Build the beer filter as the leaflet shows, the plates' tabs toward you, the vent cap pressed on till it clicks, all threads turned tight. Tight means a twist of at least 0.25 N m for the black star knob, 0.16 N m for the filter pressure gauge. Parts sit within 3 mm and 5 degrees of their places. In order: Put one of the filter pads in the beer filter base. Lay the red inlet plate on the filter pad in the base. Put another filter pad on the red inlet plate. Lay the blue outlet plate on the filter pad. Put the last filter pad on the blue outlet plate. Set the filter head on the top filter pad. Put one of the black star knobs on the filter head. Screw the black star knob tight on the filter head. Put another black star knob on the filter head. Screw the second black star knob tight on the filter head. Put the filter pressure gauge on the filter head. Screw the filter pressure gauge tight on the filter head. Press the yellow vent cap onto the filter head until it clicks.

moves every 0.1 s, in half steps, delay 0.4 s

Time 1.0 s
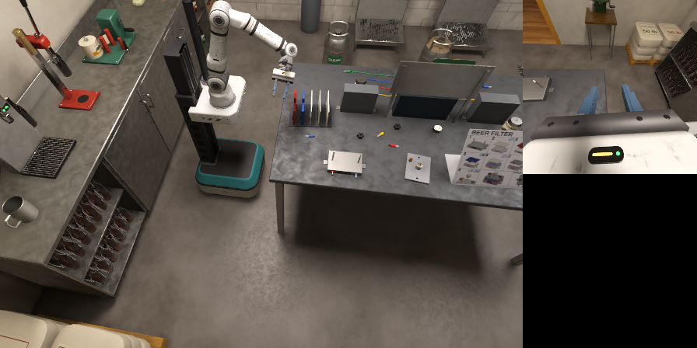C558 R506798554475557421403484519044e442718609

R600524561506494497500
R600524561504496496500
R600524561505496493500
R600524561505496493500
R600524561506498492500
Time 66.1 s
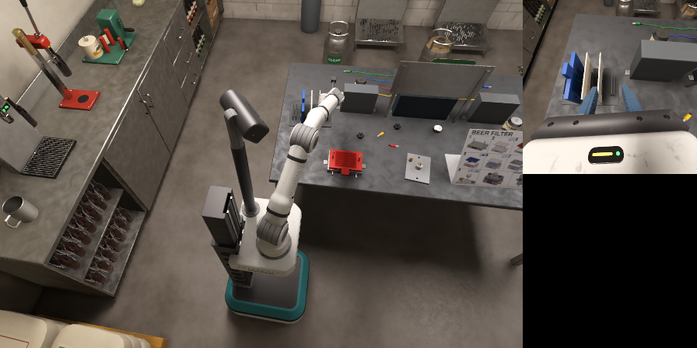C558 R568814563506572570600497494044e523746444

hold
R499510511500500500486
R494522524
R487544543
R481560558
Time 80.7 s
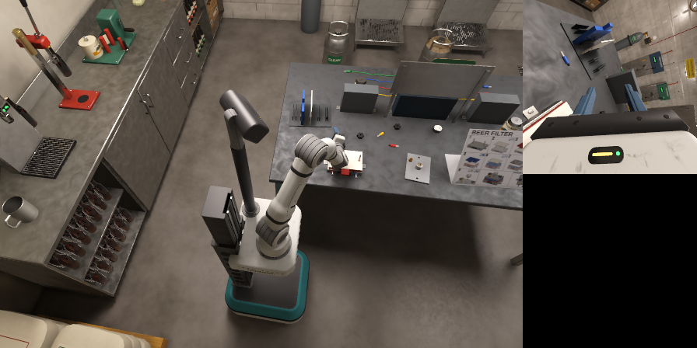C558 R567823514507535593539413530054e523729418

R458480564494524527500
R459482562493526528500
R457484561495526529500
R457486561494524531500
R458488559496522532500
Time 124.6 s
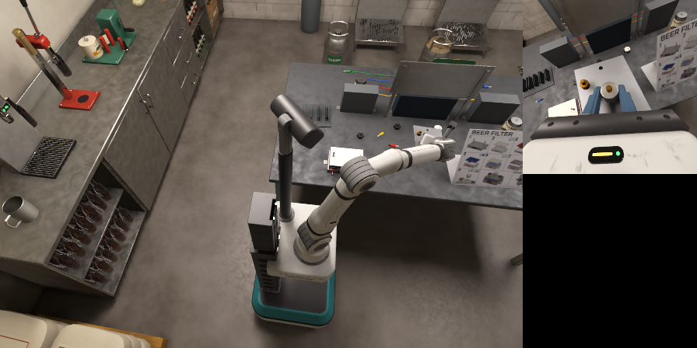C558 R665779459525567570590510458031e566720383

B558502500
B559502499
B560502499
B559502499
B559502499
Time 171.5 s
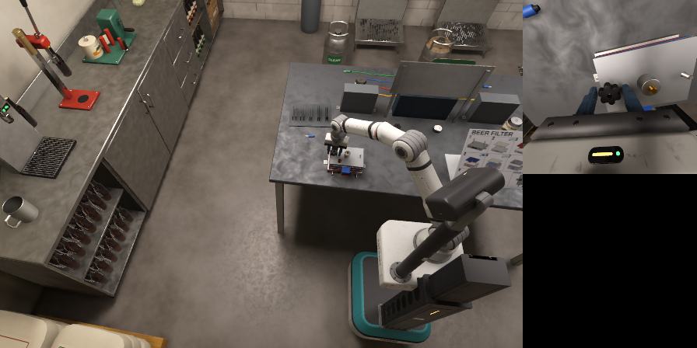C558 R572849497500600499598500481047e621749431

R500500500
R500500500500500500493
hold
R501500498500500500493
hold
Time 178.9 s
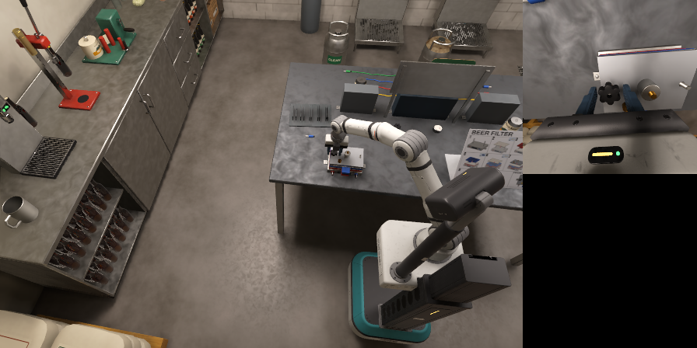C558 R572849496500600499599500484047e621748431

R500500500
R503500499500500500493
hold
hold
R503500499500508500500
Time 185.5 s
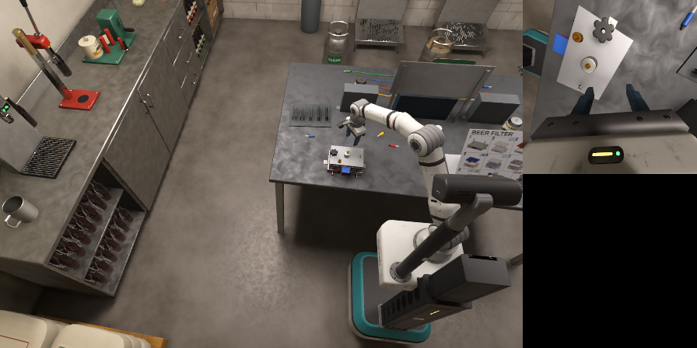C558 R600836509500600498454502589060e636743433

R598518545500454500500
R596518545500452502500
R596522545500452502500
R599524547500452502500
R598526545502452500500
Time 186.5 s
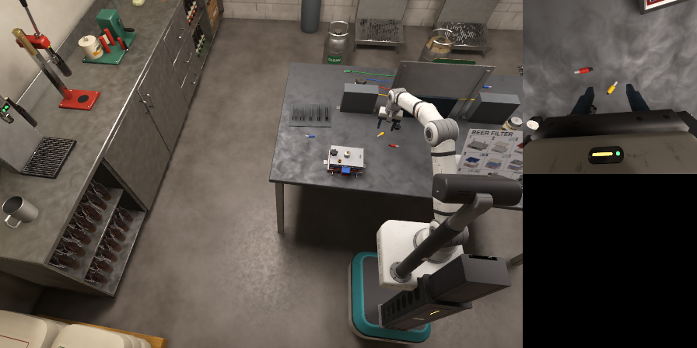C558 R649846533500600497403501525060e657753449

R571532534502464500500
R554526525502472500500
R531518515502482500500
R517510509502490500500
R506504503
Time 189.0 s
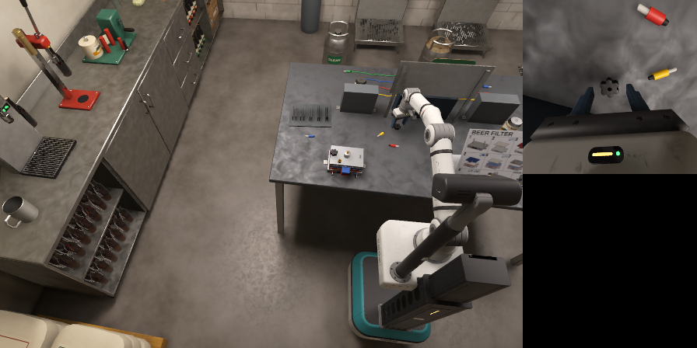C558 R672866552500600500403500474060e668778464

hold
hold
hold
R502500498500500500460
R500500498500500500460
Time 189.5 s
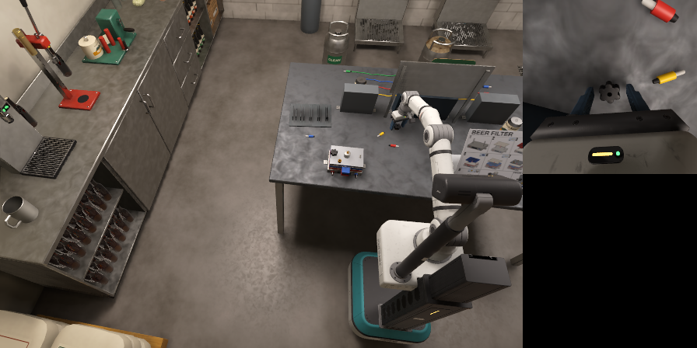C558 R672869552500600500403500474060e669780464

R500500500500500500460
R500498500500500500460
R500498500500500500460
R500498498500500500460
R500500500
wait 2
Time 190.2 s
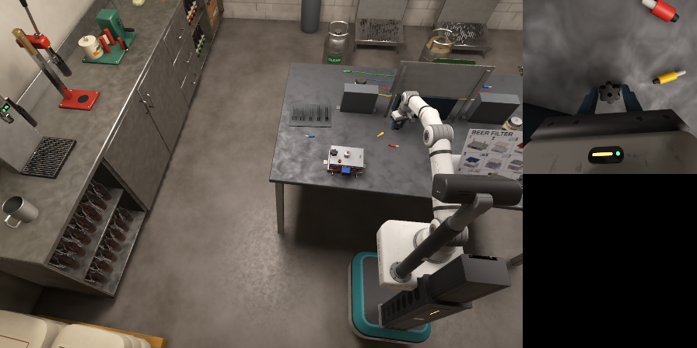C558 R672869552500600500403500474036e669779464

hold
R500490498
R500476498
R500446500
R496422498500496500500
R479416490500480500500
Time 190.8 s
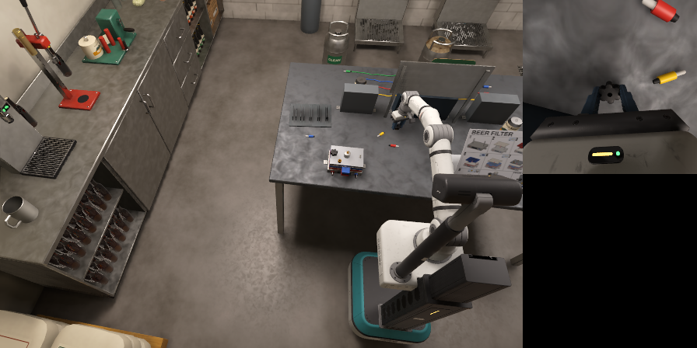C558 R672869552500600500403500474035e669779464

R458428478498458500500
R432452462496432498500
R415470451496414500500
R409480444496404500500
R410478440496402502500
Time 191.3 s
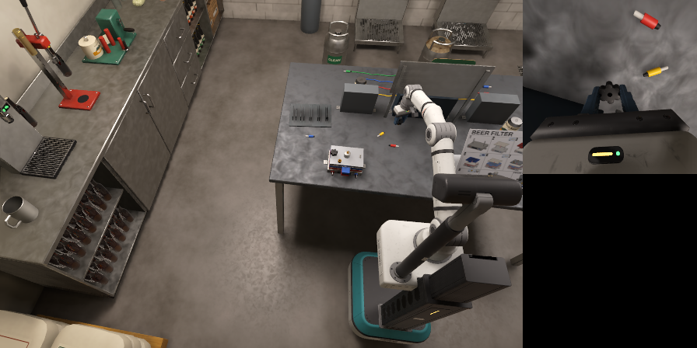C558 R669854550500600500406500466035e667770460

R412480438496402502500
R416480435496402502500
R420480435498402502500
R424480433498402504500
R425480430498402504500
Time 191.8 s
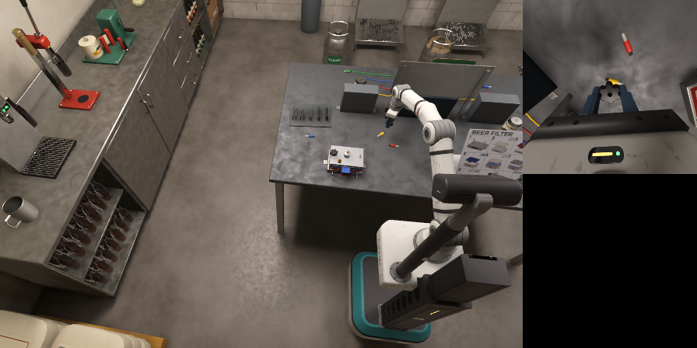C558 R648847538501600497456498410035e656756451

R429480430498402502500
R433480428500402502500
R437480427500402504500
R439480425500402504500
R443480425500402502500
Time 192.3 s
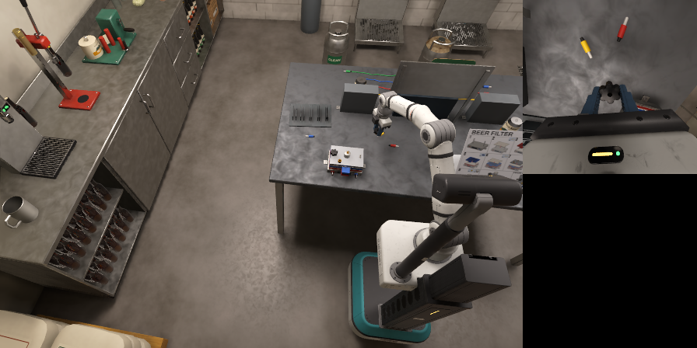C558 R629842521501600497539497408035e647745439

R447480426500404502500
R453480428500410502500
R463484441500424502500
R472488454500442502500
R483492471500464502500
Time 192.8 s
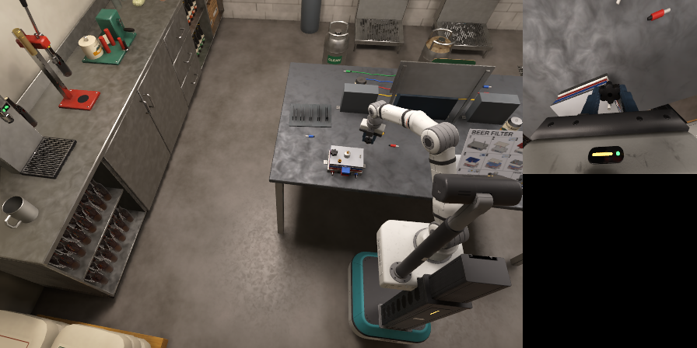C558 R613838502501600499595498470035e642735426

R493496485500480500500
R497498494500492500500
hold
hold
R500498500500500500500
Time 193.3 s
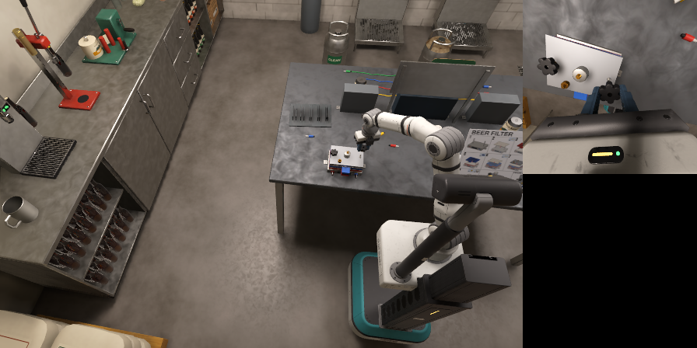C558 R606835490500600500598500521035e641730418

hold
hold
R500500500
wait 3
R500508500
R500520500
R502540502
R502550502
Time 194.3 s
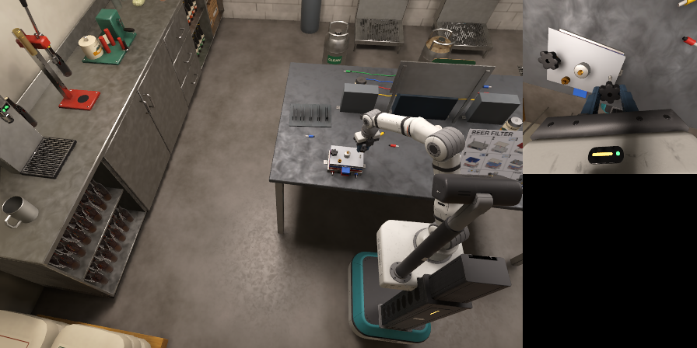C558 R605835490501600500597499524035e641730418

R502546502
R500532500
R500522500
R500520500
R500514500
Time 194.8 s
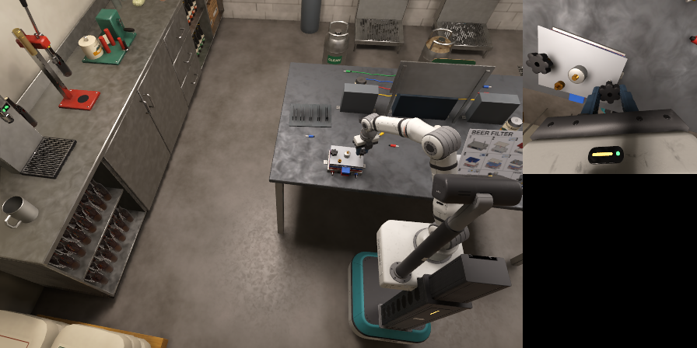C558 R606844490501600500597499524035e640733422

R500510498
hold
hold
R500504500500544500504
R500502500500588500500
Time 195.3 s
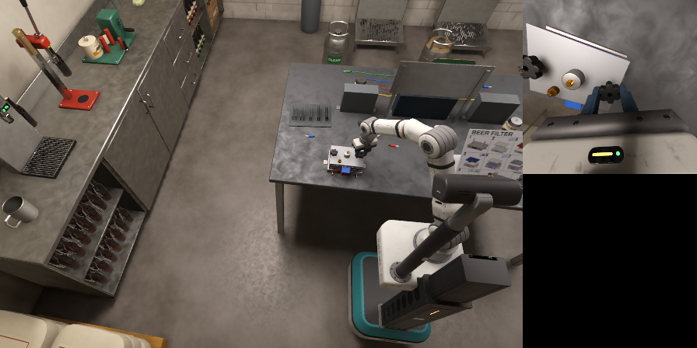C558 R606848490500600500597500524035e639735424

R500502500500614500500
R500502500500616500500
R500502500502616500500
R500502500502616500500
R500502500500616500500
R500502500500616500500
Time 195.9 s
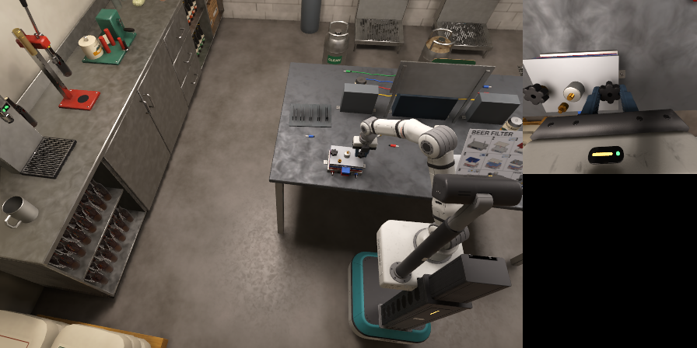C558 R606848490500600500594500467035e639735424

R500502500502616500500
R500502500502616500500
R500502500502616500500
R500502500502616500500
R500502500502616500500
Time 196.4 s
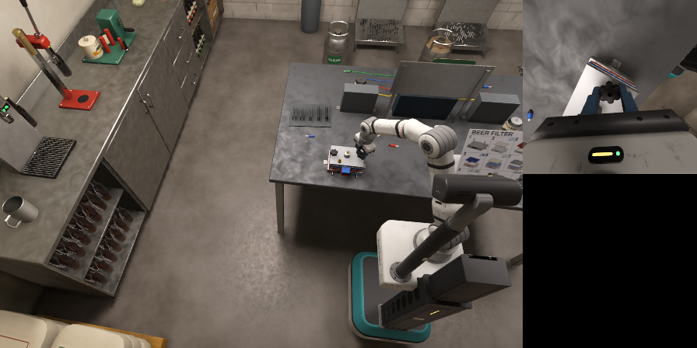C558 R606848490500600500524500403035e639735424

R500502500502616500500
R500502500502616500500
R500502500500616500500
R500502500500616500500
R500502500500616498500
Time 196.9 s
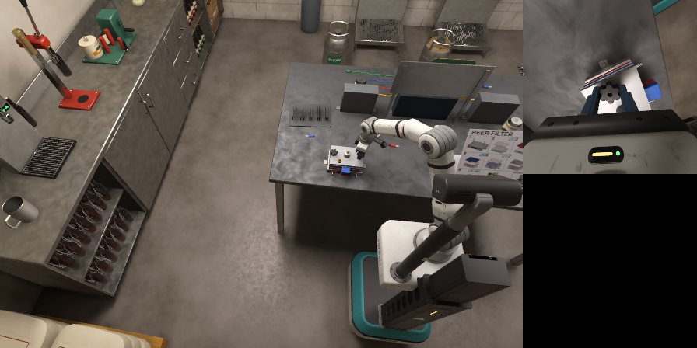C558 R606848490500600500432500427035e639735424

R500502500500616498500
R500502500500616498500
R500502500500616498500
R500502500500616498500
R500502500500616500500
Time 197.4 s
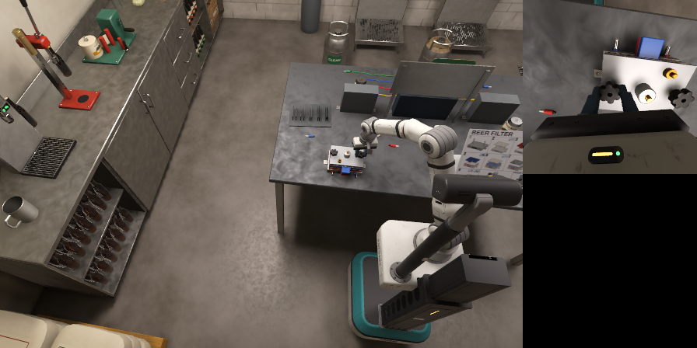C558 R606848490500600500402500518035e639735424

R500502500500616500500
R500502500500616498500
R500502500500614498500
R500502500500614500500
R500502500500612500500
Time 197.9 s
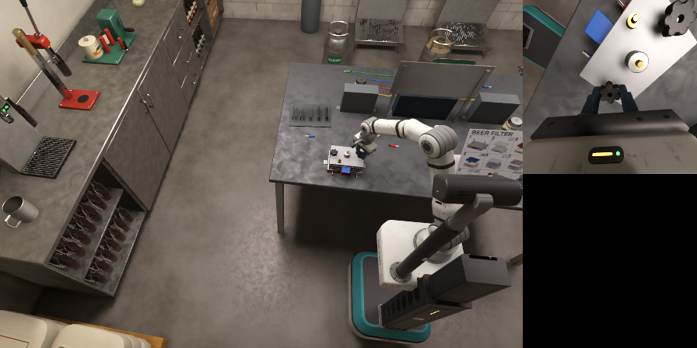C558 R606848490500600500462500592035e639735424

R500502500500598500500
R500502500500578500512
R500502500500548500500
R500502500500522500500
hold
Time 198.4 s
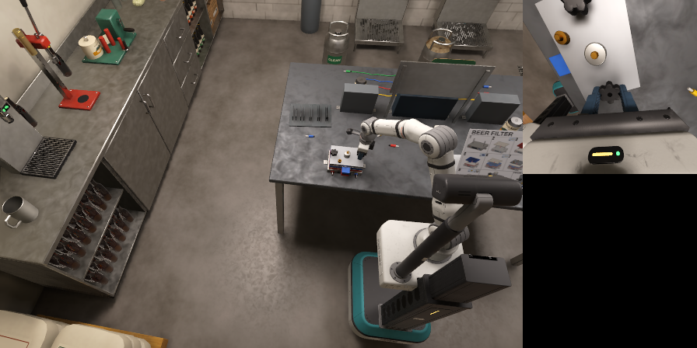C558 R606848490500600500555500583035e639735424

hold
hold
hold
hold
R500500500500456500500
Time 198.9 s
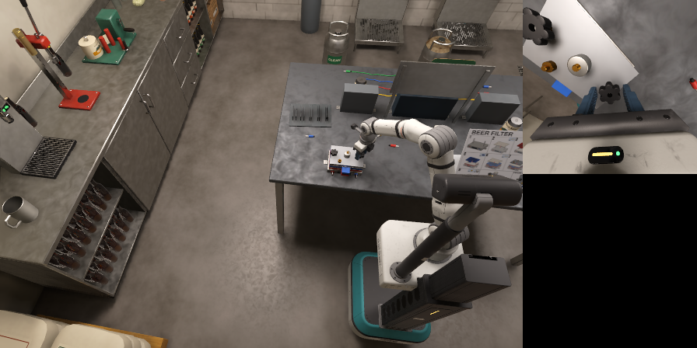C558 R606848490500600500577500564047e639735424

R500500500500410500500
R500500500500386500500
R500500500500384500500
R500498500500384500500
R500498500500382500500
R500500500500384500500
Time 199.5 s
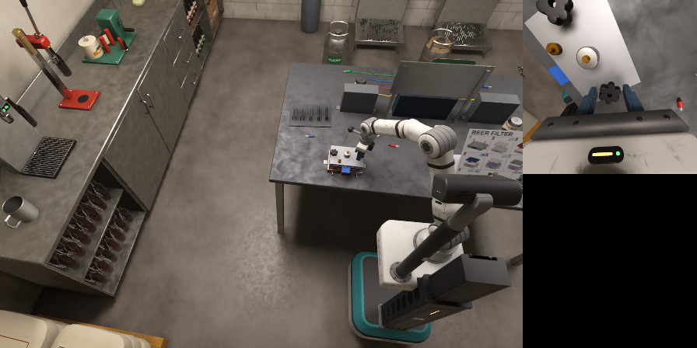C558 R606848490500600500538500592047e639735424

R500500500500384500500
R500500500500384500500
R500500500500384500500
R502500500500384498500
R502500500500384498500
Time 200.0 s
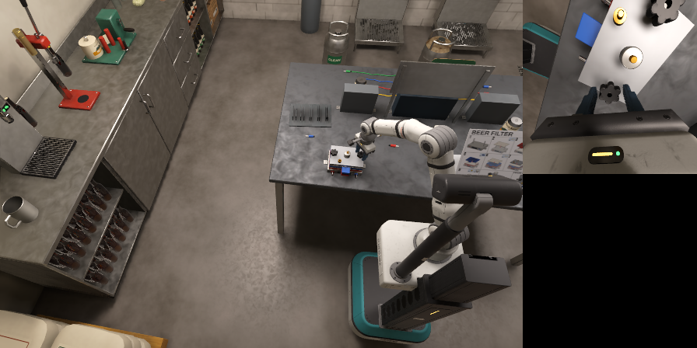C558 R606848491500600500442500581047e639735424

R500500500498382500500
R500500500498382500500
R500500500500384500500
R500500498500384500500
R500498498500384500500
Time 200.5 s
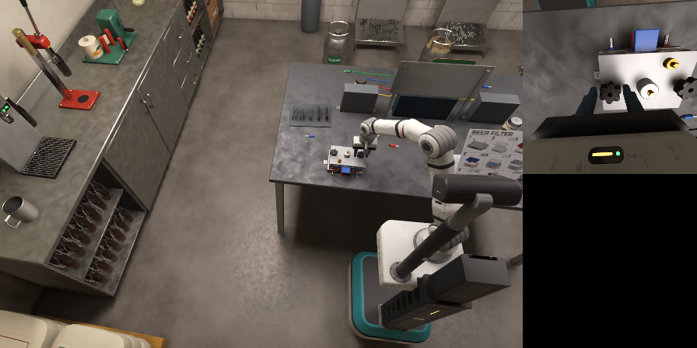C558 R606848491500600500400500494047e639735424

R500498500500384500500
R500500500500384500500
R500500500500384500500
R500500500500384500500
R500500500500384500500
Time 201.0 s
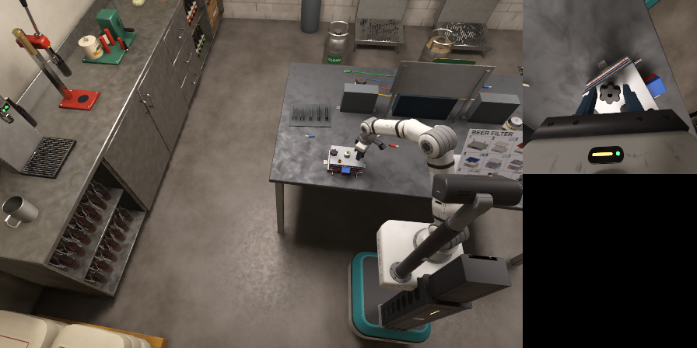C558 R606848491500600500452500412047e639735424

R500500500500384500500
R500500500500382500500
R500498500500382500500
R500498498500390500500
R500500498500430500500
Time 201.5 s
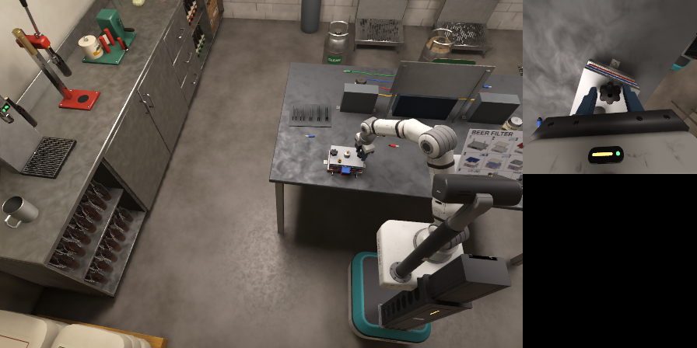C558 R606848491500600500549500413047e639735424

R500500500500470500500
hold
R500500500500500500493
hold
hold
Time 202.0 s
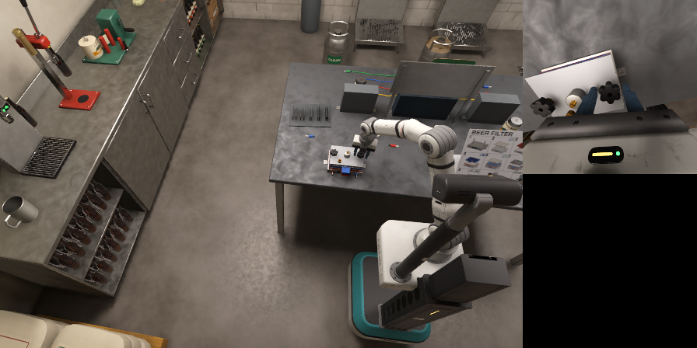C558 R606848490500600500595500468047e639735424

hold
R500498500500500500493
hold
R500498500500500500493
hold
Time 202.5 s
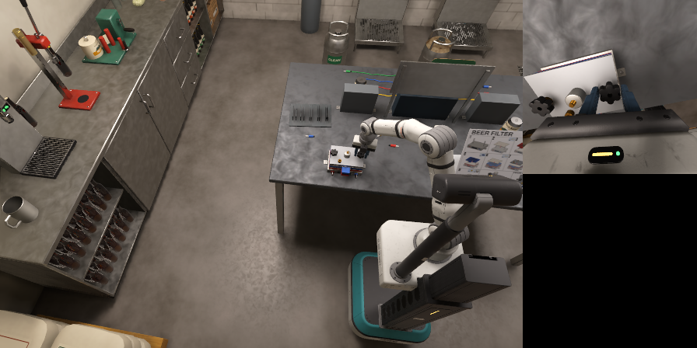C558 R606848490500600500595500468040e639735424

R500498500500508500500
R500498500500544500500
R500498500500582500500
R500498500500606500500
R500498500502610500500
R500498500502612500500
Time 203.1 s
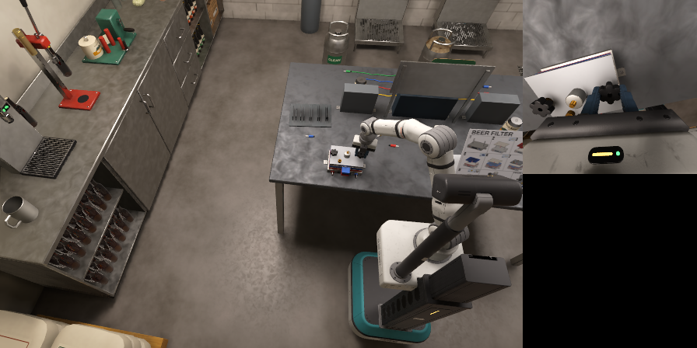C558 R606848490500600500591500458035e639735424

R500498500500612500500
R500498500500612500500
R500498500500610500500
R500498500502610500500
R500498500500612500500
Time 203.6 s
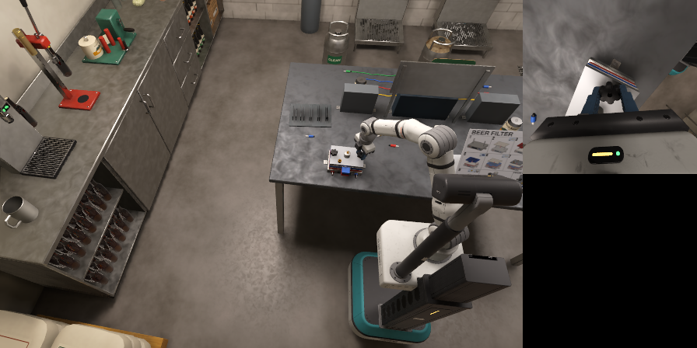C558 R606849490500600500519500402035e639735424

R500498500500612500500
R500498500500612500500
R500498500500610500500
R500498500500610500500
R500498500500610500500
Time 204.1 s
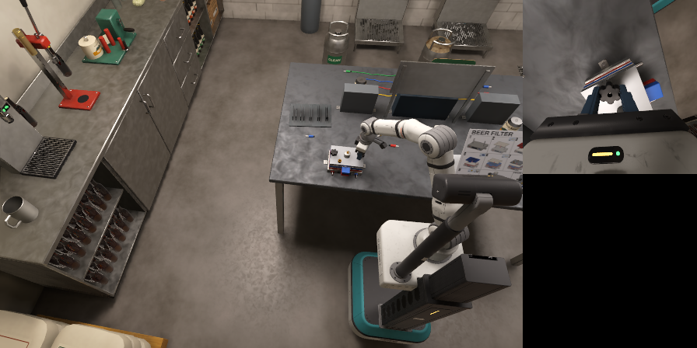C558 R606849490500600500430500429035e639735424

R500498500500612498500
R500498500500612498500
R500498500500612500500
R500498500500612500500
R500498500500612498500
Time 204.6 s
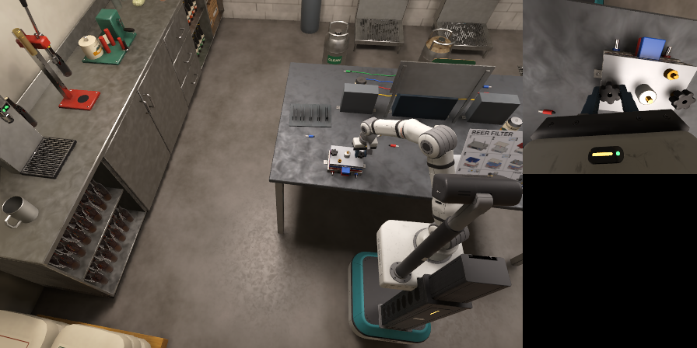C558 R606849490500600500401500516035e639735424

R500498500500610498500
R500498500500610500500
R500498500500612500500
R500498500500612500500
R500498500500612500500
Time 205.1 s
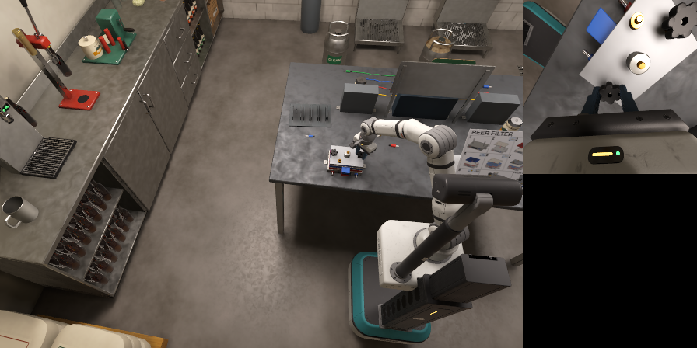C558 R606849490500600500457500590035e639735424

R500498500500608500500
R500498500500594500500
R500498500500574500512
R500498500500546500500
R500498500500520500500
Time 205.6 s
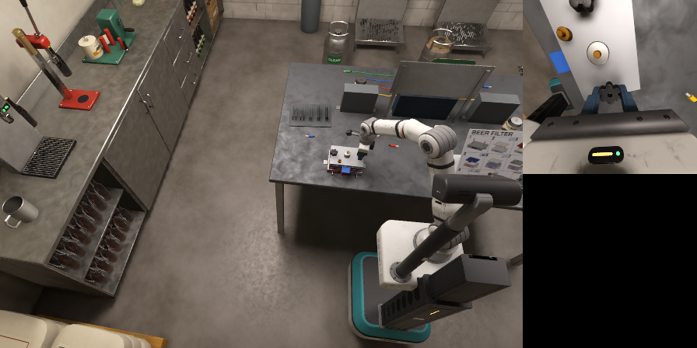C558 R606849490500600500550500587035e639735424

hold
hold
R500500500500500500500
hold
hold
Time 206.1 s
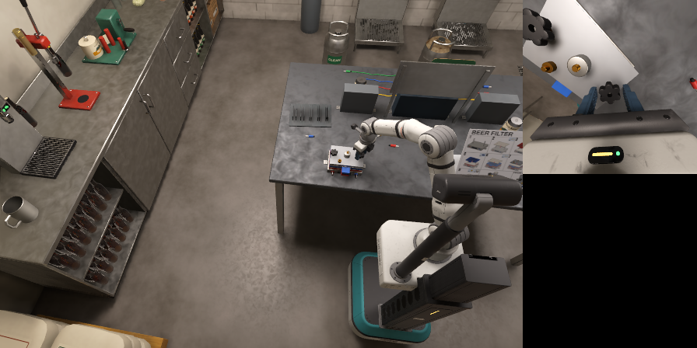C558 R606848491500600500577500563047e639735424

R500500500500456500500
R502500500500410500500
R502500500500386500500
R500500498500384500500
R500500498500384498500
R500500500500384498500
R500500500500384500500
R500500500498382500500
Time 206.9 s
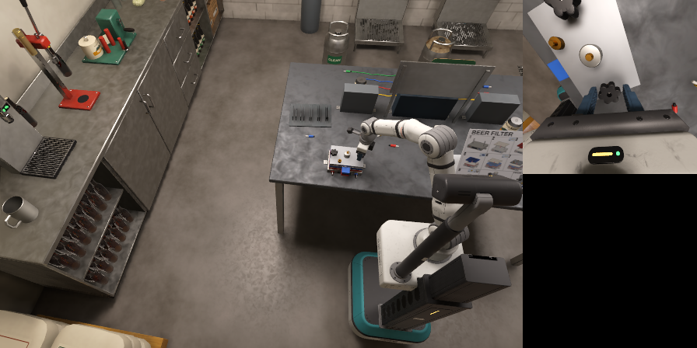C558 R606849491500600500530500596047e639735424

R500498500498382500500
R500498500500384500500
R500500500500384500500
R500500500500384500500
R500500500500384500500
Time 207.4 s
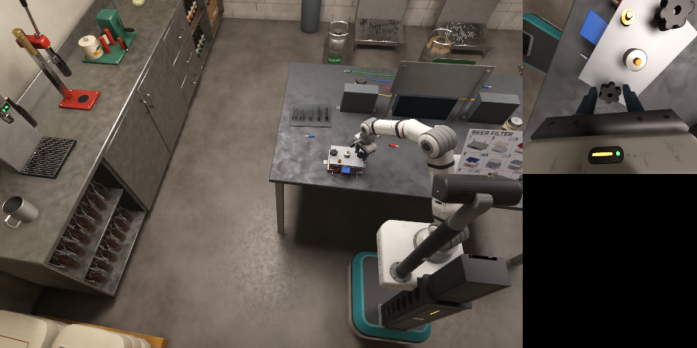C558 R606849490500600500434500575047e639735424

R500500500500384500500
R500500500500384500500
R500500500500384500500
R500500500500384498500
R500498498500384498500
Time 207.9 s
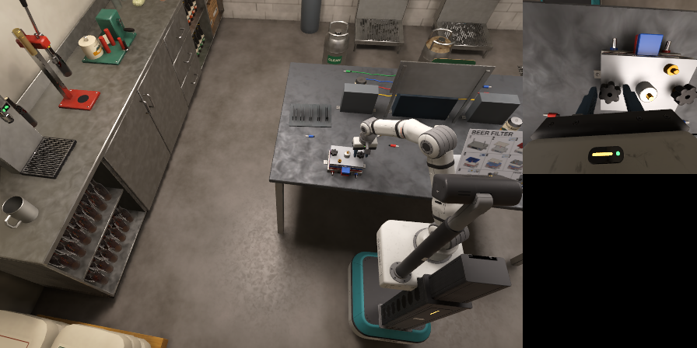C558 R606849491500600500401500485047e639735424

R500498498500382500500
R500500500498382500500
R500500500500384500500
R500500500500384500500
R500500500500384500500
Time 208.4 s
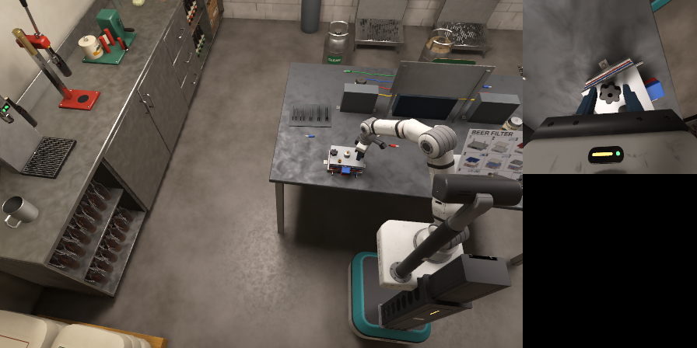C558 R606849490500600500460500408047e639735424

R502498500500384500500
R500500500500384500500
R500500498500390500500
R500500500500428500500
R500500500500470500500
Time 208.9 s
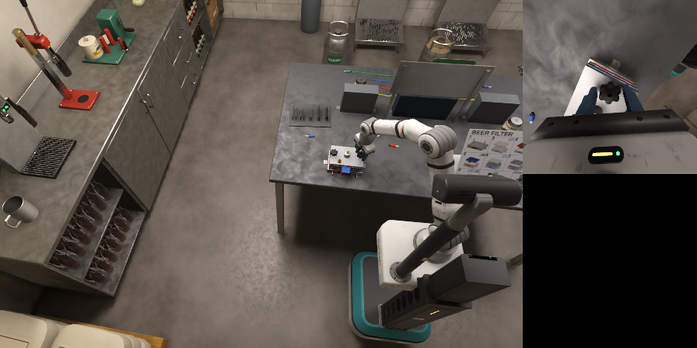C558 R606849491500600500557500418047e639735424

hold
R500498500500500500493
hold
hold
R500500500500502500493
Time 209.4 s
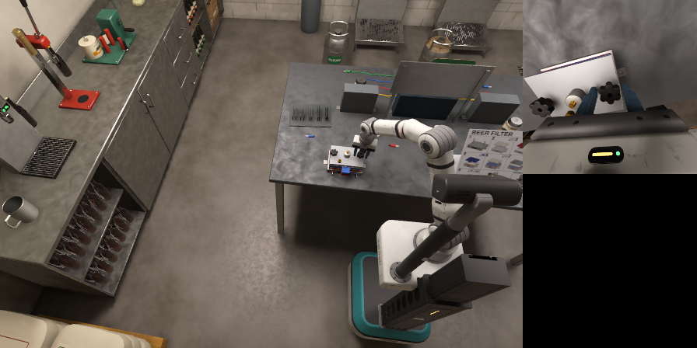C558 R606849490500600500594500467047e639735424

hold
R500500500500500500493
hold
hold
R500500500500508500500
